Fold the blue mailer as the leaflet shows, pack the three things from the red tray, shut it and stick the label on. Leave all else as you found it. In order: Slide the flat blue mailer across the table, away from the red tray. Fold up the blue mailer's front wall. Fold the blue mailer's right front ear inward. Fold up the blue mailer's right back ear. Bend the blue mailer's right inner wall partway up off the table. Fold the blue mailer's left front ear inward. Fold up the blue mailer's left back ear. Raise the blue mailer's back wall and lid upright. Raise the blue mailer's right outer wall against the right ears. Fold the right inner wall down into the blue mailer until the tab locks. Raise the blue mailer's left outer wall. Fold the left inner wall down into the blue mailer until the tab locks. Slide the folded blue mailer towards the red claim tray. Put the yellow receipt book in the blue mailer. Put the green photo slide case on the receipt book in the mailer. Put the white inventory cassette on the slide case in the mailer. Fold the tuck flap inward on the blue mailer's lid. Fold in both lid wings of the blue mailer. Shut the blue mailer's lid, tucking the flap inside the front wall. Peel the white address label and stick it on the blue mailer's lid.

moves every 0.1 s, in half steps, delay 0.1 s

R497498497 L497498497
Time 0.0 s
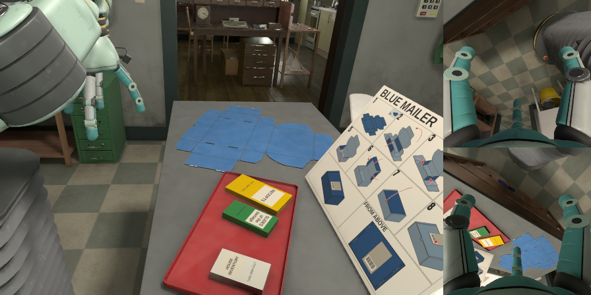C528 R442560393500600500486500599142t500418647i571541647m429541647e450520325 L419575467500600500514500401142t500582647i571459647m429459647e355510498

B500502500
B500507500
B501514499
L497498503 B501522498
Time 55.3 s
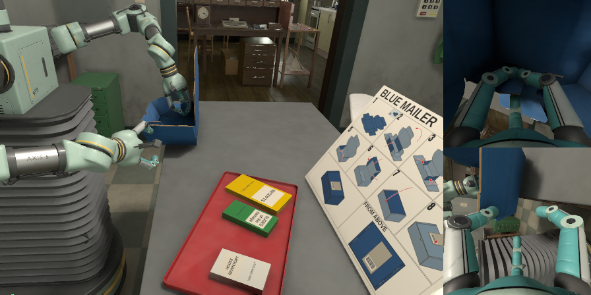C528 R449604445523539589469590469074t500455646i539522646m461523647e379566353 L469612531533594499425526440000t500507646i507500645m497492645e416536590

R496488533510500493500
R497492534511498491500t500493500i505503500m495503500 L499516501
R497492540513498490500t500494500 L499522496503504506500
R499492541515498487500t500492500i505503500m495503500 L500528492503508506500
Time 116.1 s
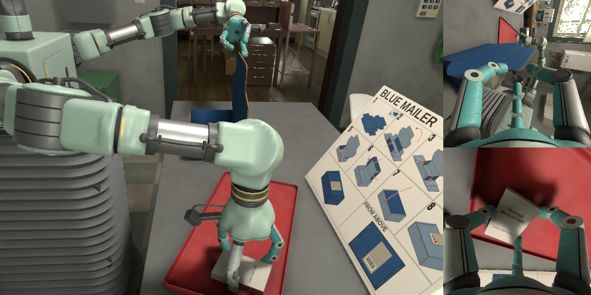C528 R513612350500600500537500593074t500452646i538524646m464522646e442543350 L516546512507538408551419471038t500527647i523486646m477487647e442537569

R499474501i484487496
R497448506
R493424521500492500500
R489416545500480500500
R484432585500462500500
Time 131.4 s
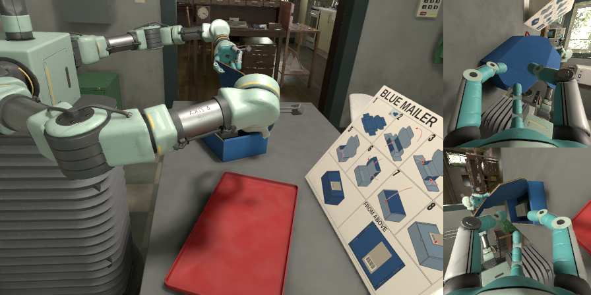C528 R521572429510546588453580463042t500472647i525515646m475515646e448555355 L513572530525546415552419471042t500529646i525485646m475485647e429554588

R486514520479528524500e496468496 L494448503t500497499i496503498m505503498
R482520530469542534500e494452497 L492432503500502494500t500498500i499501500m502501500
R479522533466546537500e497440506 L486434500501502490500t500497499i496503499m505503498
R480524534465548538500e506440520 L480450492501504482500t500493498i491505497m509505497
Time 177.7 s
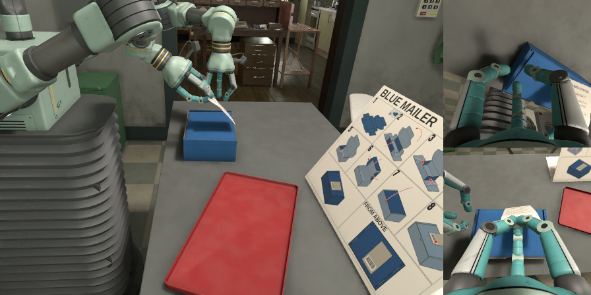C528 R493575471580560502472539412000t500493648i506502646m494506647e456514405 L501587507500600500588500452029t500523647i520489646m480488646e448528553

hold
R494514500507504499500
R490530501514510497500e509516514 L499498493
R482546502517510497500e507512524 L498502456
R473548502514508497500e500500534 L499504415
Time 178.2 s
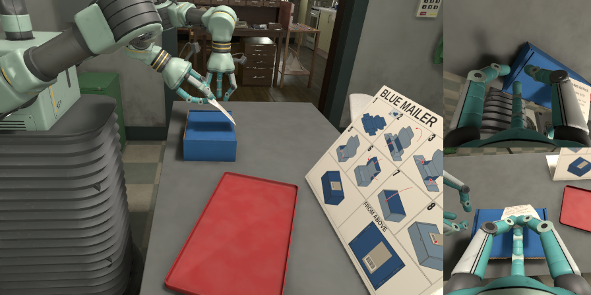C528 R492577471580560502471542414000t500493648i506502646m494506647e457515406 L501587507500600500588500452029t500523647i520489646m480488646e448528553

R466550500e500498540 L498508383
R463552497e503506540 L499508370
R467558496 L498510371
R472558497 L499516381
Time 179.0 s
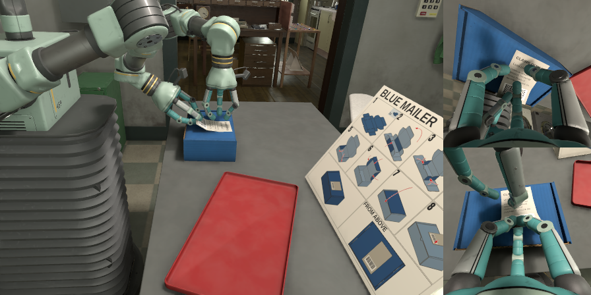C528 R485593471581559503468548418000t500493648i506502646m494506647e458518416 L502592475499600500588501452029t500523647i520489646m480488646e455532528

L497532489
Rt500511494i490496494m510492493
Rt500512493i489495493m511491492 Lm499501501
Rt500509495i491496495m509493494 Lt500503502
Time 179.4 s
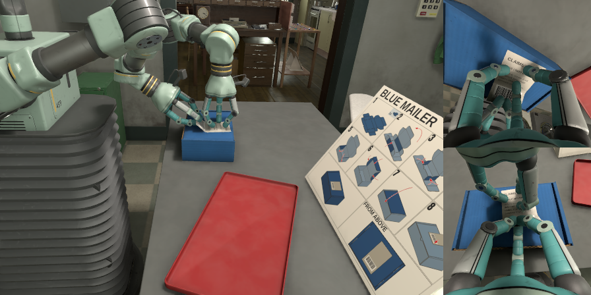C528 R484593471581559503468547418000t500493648i506502646m494506647e458518416 L501596472500600500588500452028t500520645i520488646m481488646e456534526

Rt500503498i497499498m503497498 Lt500504502i500501501m498502501
R500494500500500503500t500499500i501500500m499500500
Rt500498500i502501500m498501500 Lt500505502
R500494500500502506500t500497500i503502500m497501500 Li501501501
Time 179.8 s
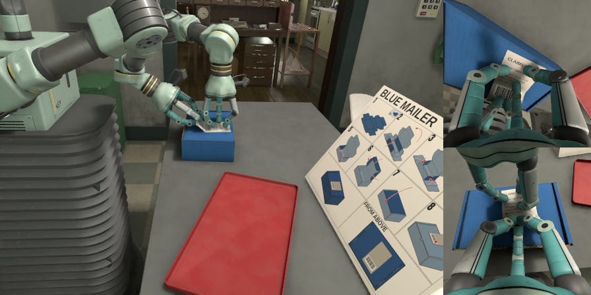C528 R484593471581559503468547418001t500492648i507502646m494507647e458518416 L501596472501600500588499452028t500520646i519488646m481488646e456534526

Rt500496500i504502500m496501500 Lt500506502
R500496500499500504500t500492499i506505500m492503499
Rm491501498 Li501501502m497501502
R499496499t500496499m492500498 Lt500507503
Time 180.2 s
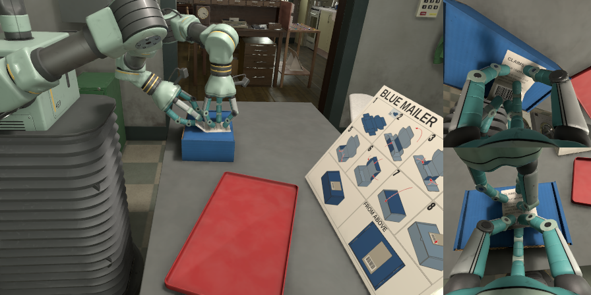C528 R484593471579561502466546418011t500487648i511505646m489510648e458518415 L501596472501600500588499453028t500521646i520489646m481489646e456534526

R497496500501500501500i502502501m494498499
Lt500507503
Rm495497500 L499518499500500500500m496501501
Lt500507503
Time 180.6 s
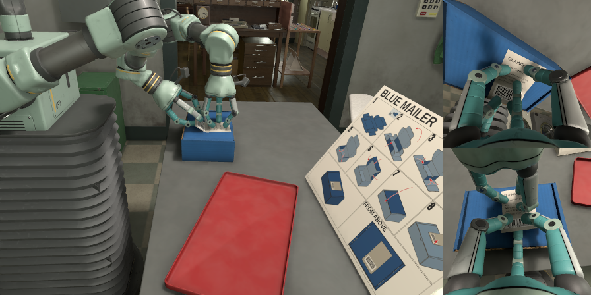C528 R485592471579562502466546418019t500483647i515508646m485511646e458518414 L501596472500600500588500453028t500522646i519489647m481489647e456534526

Rm495496500 Lt500508503
R497500500
R492500500 Li502500501
R480500500500502500500m496496501 Lm496500501
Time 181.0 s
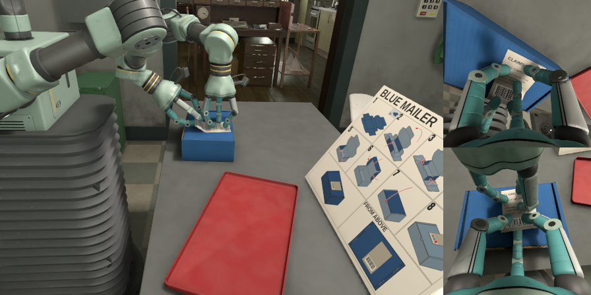C528 R485592471579562502466546418019t500483647i515509647m484510646e458518414 L501596472501600500588499453028t500521646i519489647m481489647e456534526

R472500500 Lt500509503
R466500497m497500502
R462496499500502503500t500499500i501501500m495502502 Lm496499501
R455490497499502510500m496503502 Li502499501
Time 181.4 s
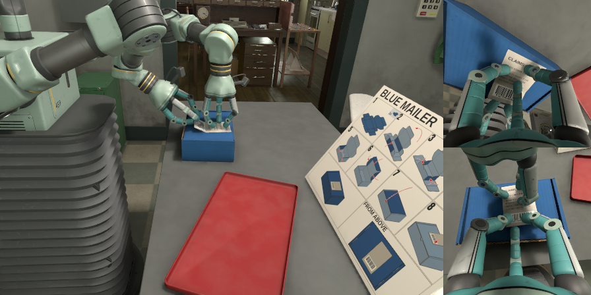C528 R481592471579562502466546418019t500483647i515509647m483505646e458517416 L501596472501600500588499453028t500522646i519489647m480490647e456534526

R455480483499502518500t500491500i507504500m494507500 L494508500t500509503
R457470452500502525500t500491500i508504500m497507500 L487490499500504503500m497498501
R464460417500502528500 L472478497i502498501
R471456384500500528500t500489500i511506500m492507500 L452474495500504503500m501499500
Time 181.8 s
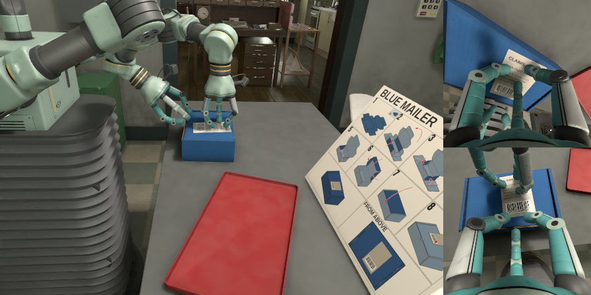C528 R474590469574568501461543418032t500476647i520511647m477511647e457515414 L501595472501600500588499453032t500524647i520489647m478489647e456534526

R474454367500500525500t500494500i506504500m495503500 L436474496t500500499i499500499m502500499
R475454357499500524500t500487500i511507500m489506500 L425478499t500494498m503500499
R476454359500500523500t500496500i504503500m496502500 L432492500t500493497
R479456359499500524500t500489500i510506500m490506500 L448508502
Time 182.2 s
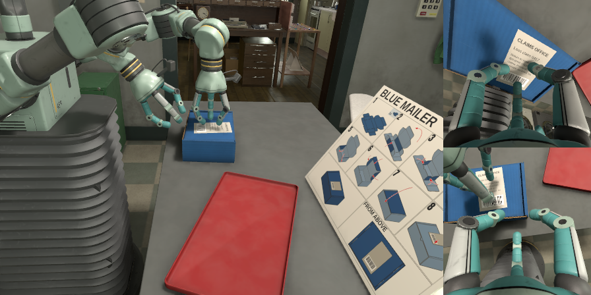C528 R470584449563578501455537419051t500466647i529517647m471517647e452513386 L493592471500600500587500451035t500528648i520489647m479488647e455531531

R482464384500500520500t500484500i514508500m486508500 L467526502t500497499
R488476427t500479500i519511500m481511500 L480538500
R493488468t500484500 L487536502
Rm492505499 L493524504
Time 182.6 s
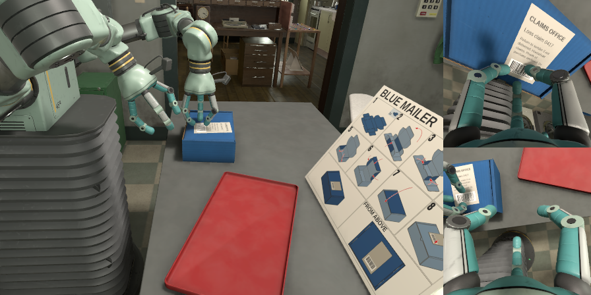C528 R466578429553585501452532419085t500448647i543525647m456525648e439516360 L486595471500600500587500451030t500523646i520489646m480488647e455532534

L494500509t500502501i501499500m499500500
L494474511
L493450530t500511501i509494501m493496500
L489432559i508495500
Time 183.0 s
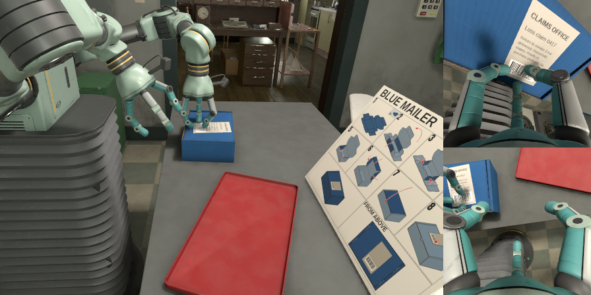C528 R466578428553585501451531418103t500440647i551530647m449530647e438516359 L485596471501600500587499451031t500523646i520488646m479488647e455533535

L479430592t500507500m494496500
L474436618t500510500i510495500m489494500
L473440630t500506500i506497500m493496500
L474442635t500512500i512494500m488493500
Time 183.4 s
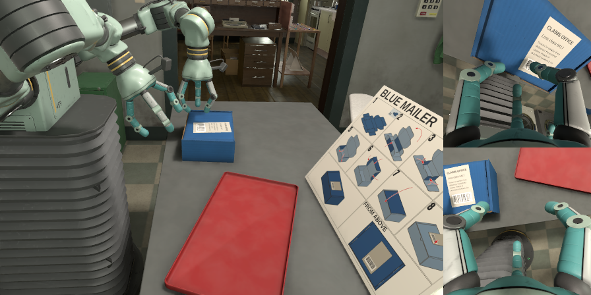C528 R466578428553585501451531419104t500440647i552530647m449530647e438516359 L483586483500600500587500451051t500534647i529483646m472483647e450526546

L473442633t500504500i505497500m496497500
L473442633t500511500i510494500m490494500
L475452610t500516500i514492500m486492500
L484470571t500516500i514492500m486492500
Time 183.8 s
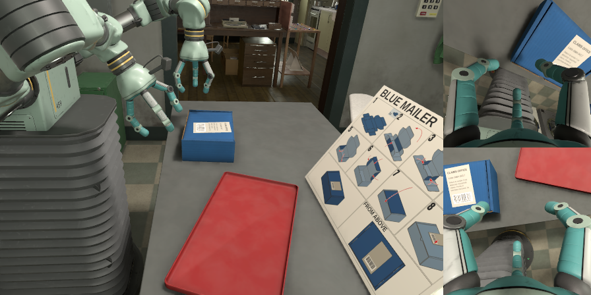C528 R466578428553585501451531419104t500440647i552530647m449530647e438516359 L480577505500600500587499451072t500544647i538478646m462478647e439521563

R499498501
hold
Li501499500
hold
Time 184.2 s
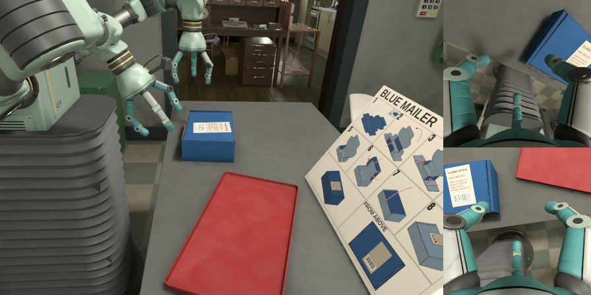C528 R466578428553585501451531418104t500440647i552530647m449530647e438516359 L478573514500600500587500451103t500560647i551470647m449470647e434519569

hold
hold
hold
hold
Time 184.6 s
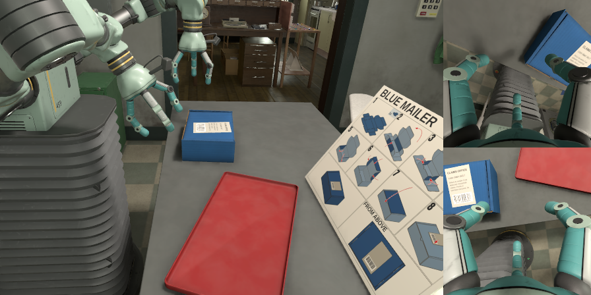C528 R466578428553585501451531419104t500440647i552530647m449530647e438516359 L478573514500600500587500451104t500560647i552470647m449470647e434519569

hold
hold
hold
hold
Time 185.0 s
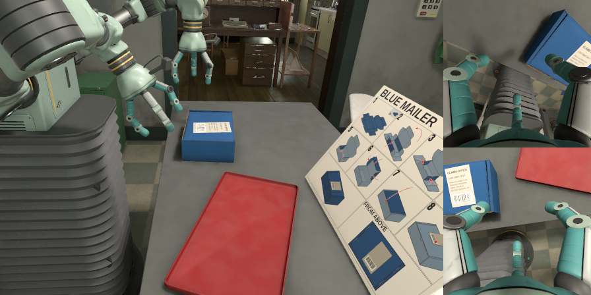C528 R466578428553585501451531418104t500440647i552530647m449530647e438516359 L478573514500600500587500451104t500560647i552470647m449470647e434519569

done
